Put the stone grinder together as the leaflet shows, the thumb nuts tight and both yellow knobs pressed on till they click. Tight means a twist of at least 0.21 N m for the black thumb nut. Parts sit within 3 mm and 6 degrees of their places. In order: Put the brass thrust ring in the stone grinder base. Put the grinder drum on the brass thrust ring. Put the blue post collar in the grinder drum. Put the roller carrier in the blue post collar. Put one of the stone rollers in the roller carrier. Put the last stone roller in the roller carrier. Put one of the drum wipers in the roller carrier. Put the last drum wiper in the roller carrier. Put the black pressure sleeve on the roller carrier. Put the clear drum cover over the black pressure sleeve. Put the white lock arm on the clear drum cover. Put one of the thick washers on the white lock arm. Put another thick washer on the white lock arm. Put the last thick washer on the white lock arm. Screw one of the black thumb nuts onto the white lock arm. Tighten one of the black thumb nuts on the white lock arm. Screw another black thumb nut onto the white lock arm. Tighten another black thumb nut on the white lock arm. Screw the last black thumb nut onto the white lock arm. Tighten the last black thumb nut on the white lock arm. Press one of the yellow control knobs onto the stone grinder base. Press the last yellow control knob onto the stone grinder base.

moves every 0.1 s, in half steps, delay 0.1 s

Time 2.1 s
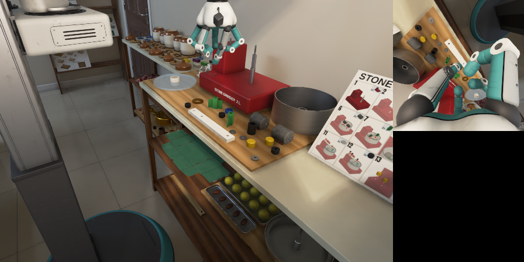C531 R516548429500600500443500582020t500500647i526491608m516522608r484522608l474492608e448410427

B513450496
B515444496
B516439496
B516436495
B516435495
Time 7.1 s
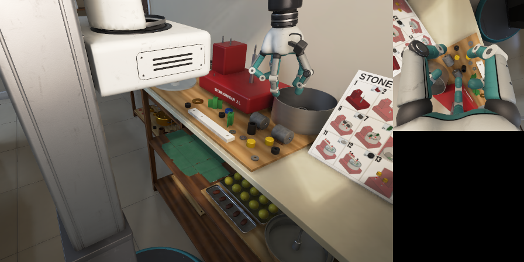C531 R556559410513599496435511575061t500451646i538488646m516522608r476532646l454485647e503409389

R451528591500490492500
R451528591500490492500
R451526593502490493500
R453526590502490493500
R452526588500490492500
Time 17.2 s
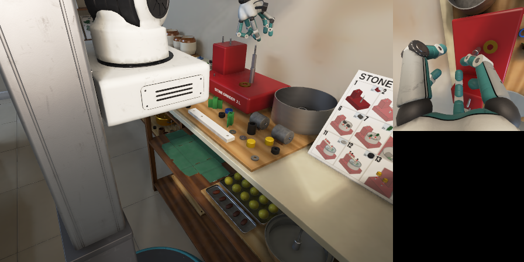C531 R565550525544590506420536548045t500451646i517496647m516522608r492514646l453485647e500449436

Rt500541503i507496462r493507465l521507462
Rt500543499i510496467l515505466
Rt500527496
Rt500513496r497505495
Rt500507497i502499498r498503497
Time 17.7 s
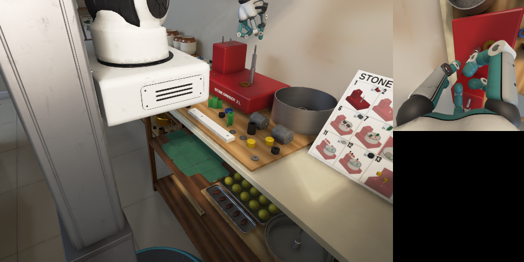C531 R565550525544590506420536548021t500496648i524493610m516522608r485520612l474492609e500449436

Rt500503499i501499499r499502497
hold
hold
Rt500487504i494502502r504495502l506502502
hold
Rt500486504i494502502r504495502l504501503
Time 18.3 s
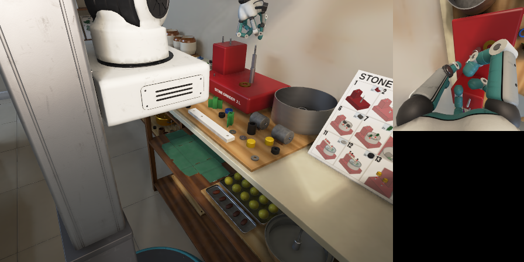C531 R565550525544590506420536548023t500493649i523492610m516522608r486520610l477492610e500449436

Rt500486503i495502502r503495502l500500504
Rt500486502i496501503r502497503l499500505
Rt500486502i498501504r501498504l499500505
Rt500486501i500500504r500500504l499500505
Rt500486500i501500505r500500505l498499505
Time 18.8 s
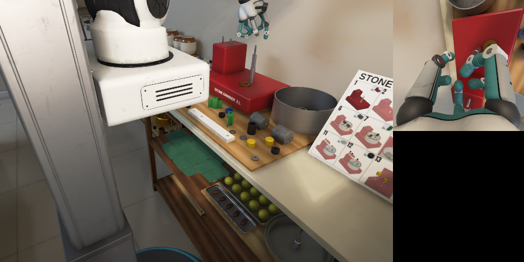C531 R565550525544590506420536548033t500471653i517494614m516522608r489515615l478493617e500449436

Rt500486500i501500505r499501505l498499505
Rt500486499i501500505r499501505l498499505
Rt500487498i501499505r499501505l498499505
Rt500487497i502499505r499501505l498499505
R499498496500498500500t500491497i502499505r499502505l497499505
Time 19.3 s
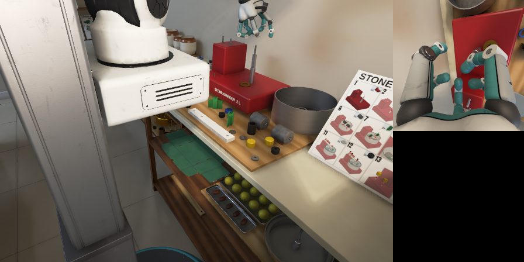C531 R565550525544590506420536548049t500449652i519494622m516522608r488516623l475492625e500449436

R495500495500492500500t500497498i502499505r499502505l497499505
R491504490500486500500t500503498i502499505r498502505l497499504
R487508485502476499500t500505498i503499505r498502505l497499504
R484510482502468499500t500506498i503499505r498502505l497499504
R482512480501464502500t500504498i503499504r498503504l497499504
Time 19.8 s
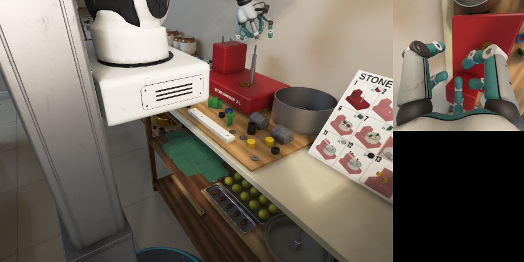C531 R563552523542590512414536536053t500448648i523492630m516522608r486519631l471490632e500446434

R481514478501464502500i503499504r498503504l497499504
R484520480500464500500i504499504r498503504l497499504
R484526480500466500500i504499504r498503504l496499504
R485532483500470500500i504499504r498503504l496499504
R485540485500474500500i503499504r498503504l496499504
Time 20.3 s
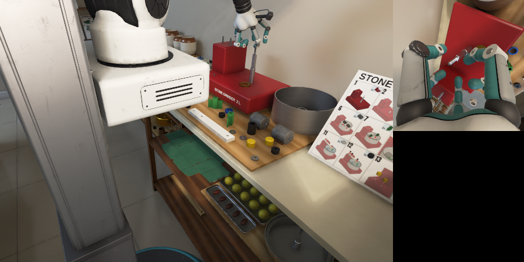C531 R558557519536590525407536506054t500451647i528491637m516522608r483524637l465488638e499441429

R490560488501480502500i503499504r498503504l496499503
R493578490501486502500i504499504r498503504l496499503
R496580493500492500500i504499504r498504503l496499503
R497568497i504499503r497504503l496499503
R499548496i505499503r497504503l495498503
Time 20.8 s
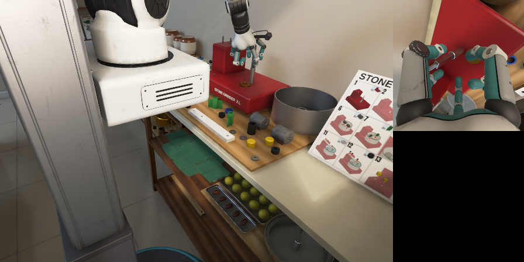C531 R556576518532590529407535493058t500451647i534489643m516522608r479529643l459487644e503447433

R499530496i504499503r497503503l495498503
R499512496
R499502496
hold
hold
hold
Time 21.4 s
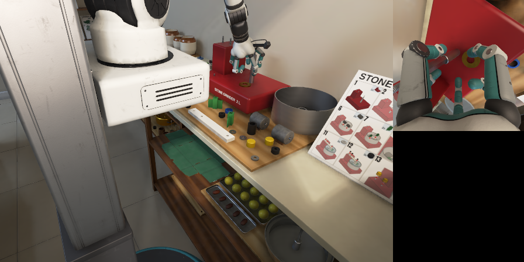C531 R556582517532590530407535493062t500451647i539488647m516522608r476533647l453485647e505451436

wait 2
R499518498
R498538499502500499500
R498546499
R499542498
R499532496
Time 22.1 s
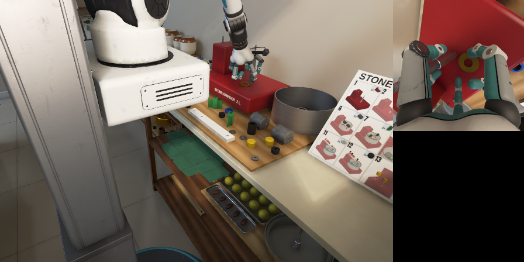C531 R556590518532590530407535493062t500451647i539488647m516522608r476533647l453485647e506455439

R499522496
R499508496
hold
hold
Ri493502502r504494502
hold
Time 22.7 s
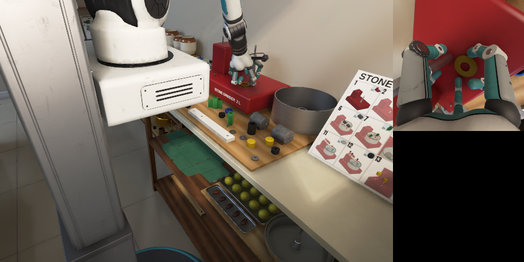C531 R556594517532590530407535493062t500451647i539488647m516522608r476533647l453485647e507459441

Ri493502502r505494502
Ri492503500r505494501
Ri490503499r506493500
Ri490503498r507491498
Ri490503498r507491497
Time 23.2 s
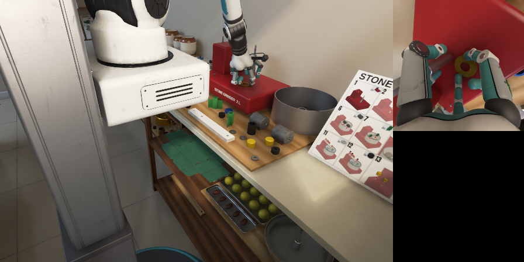C531 R556594517532590530407535493054t500451647i528491649m516522608r482524649l453485647e507459441

Ri489504498r508490496
Ri489505497
Ri490507497r509491496
Ri491507496
hold
R499496498
R499476498500502500500
